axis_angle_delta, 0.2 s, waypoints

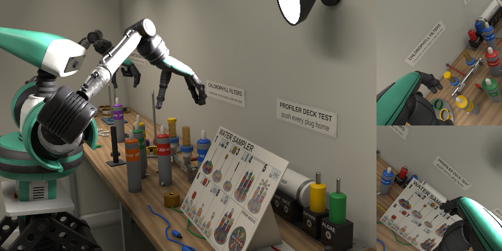R 354 -297 387, 0 0 -100, 100 0 0, 96, tips 15 -12 123, 21 106 124, 4 106 125, -13 107 122, -28 104 102. L 395 355 355, 0 0 -100, -94 35 0, 62, tips 16 -8 124, 24 -86 126, 6 -86 126, -10 -40 66, -21 -39 60. Base. Camera -132 -1467 623, 39 89 -23, 91 -41 -4

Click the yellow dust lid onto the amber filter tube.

right position: 0.0 0.0 0.0
left position: 0.0 0.0 0.0; rotation: -0.05 -0.03 1.00 0.5; thumb: 0.1 0.0 0.0; index: 0.0 0.0 0.0; middle: -0.1 -0.1 0.0; ring: 0.0 0.0 -0.1; little: 0.0 0.0 0.0
base: 0.0 -0.9 0.0
